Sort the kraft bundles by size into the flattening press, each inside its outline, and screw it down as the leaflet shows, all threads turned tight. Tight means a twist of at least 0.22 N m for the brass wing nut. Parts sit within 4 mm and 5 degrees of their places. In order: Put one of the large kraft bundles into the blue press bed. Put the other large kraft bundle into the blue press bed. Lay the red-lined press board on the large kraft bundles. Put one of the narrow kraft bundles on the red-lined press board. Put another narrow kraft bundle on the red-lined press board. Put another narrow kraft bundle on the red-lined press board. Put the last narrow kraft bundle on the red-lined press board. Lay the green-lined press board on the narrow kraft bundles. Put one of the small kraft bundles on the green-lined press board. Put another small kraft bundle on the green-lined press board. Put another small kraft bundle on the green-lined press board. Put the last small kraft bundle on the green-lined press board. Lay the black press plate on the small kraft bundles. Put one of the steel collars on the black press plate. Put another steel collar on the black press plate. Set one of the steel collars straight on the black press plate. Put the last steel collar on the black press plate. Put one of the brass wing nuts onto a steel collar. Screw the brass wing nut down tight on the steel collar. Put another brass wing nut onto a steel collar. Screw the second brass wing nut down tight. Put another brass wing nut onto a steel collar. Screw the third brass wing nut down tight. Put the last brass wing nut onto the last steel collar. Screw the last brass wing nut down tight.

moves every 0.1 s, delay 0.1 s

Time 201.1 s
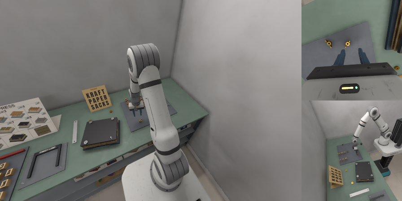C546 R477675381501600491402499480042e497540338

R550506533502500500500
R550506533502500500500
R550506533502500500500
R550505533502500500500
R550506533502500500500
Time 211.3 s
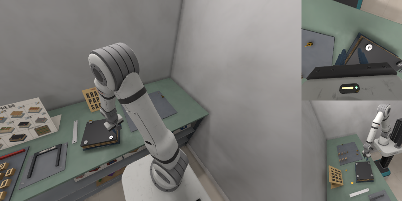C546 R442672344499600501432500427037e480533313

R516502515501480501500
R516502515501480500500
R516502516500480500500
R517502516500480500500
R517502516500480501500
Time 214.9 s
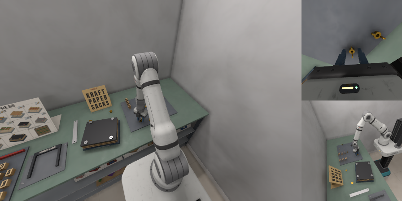C546 R479694378493599488589500454037e496551350

hold
R500500500500500500472
hold
hold
hold
hold
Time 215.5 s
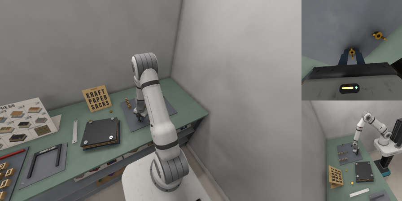C546 R479695378493599488589500454019e496552350

hold
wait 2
R500492500
R499483500
R495473499500499500500
R488468498500498500500
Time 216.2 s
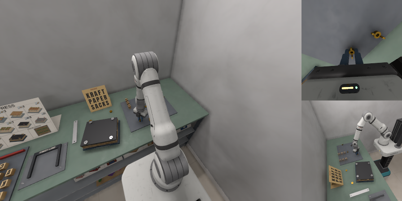C546 R479692378493599488589500454017e497549348

R473466496500497500500
R459468494500497500500
R449474493500497500500
R445480493500497500500
R444486492499497500500
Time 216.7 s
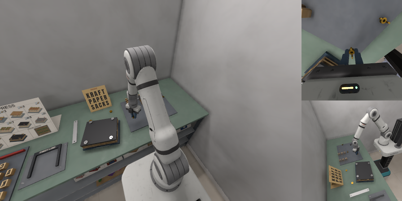C546 R464676376494599488591500458017e492541337

R443489491499497500500
R442491491
R442493492500498501500
R442493492500497501500
R442494492500497501500
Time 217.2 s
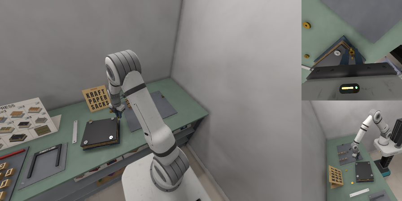C546 R435671372495599487593499462017e478544331

R442493492500498501500
R442494492500498501500
R442493492500497500500
R442493492500497500500
R443493492
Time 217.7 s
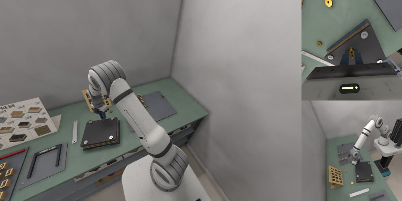C546 R405667367496599487594499467017e464552328

R447494492500498501500
R458497494
R471500496
R486501498500499501500
hold
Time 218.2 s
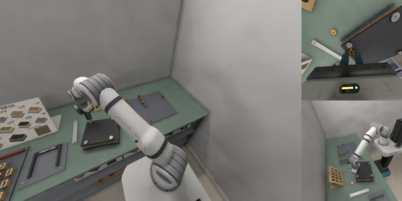C546 R382665364496599486595499470017e452563326

hold
hold
R500500500
R500505499
R500514499
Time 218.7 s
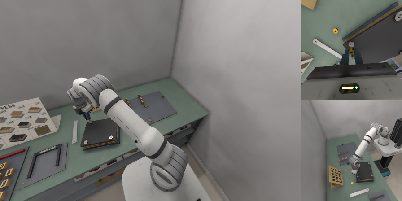C546 R381666364496599487596500471017e452564326

R499520499
R499520500
R500516500
R501511500
R501507500
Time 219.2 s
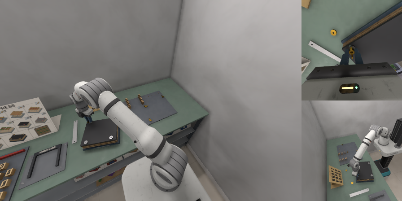C546 R381674364496599487596500471017e450568327

hold
hold
R500503499500507499500
R500503499500514499500
R500503499500518500500
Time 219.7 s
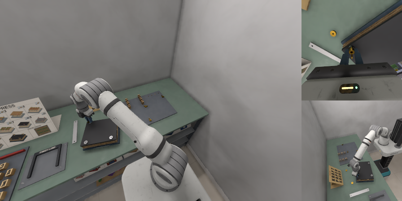C546 R380675364495599487594500465017e449568328

R500503499500518500500
R500503499500518500500
R500503499500518500500
R500503499500519499500
R500503499500519499500
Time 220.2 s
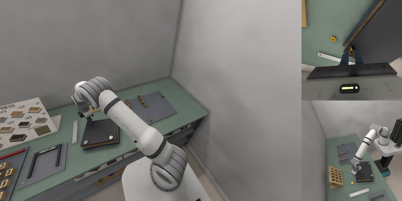C546 R380675364491599489579501438017e450566327

R500503499500518500500
R500503499499517500500
R500500499499511500500
R500498499
hold
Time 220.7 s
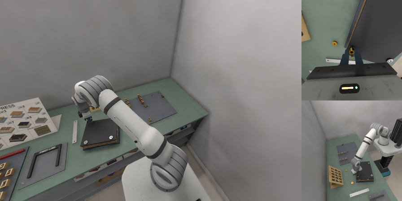C546 R380675364488599492560500420017e451564326

hold
hold
R500499499500500500521
hold
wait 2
R500500500
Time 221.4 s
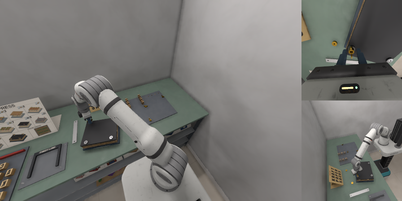C546 R380675364488599492560500420036e451564326

hold
R502500500500500499500
R510500503502498497500
R519500505504496495500
R522500501505495494500
R519501495505495493500
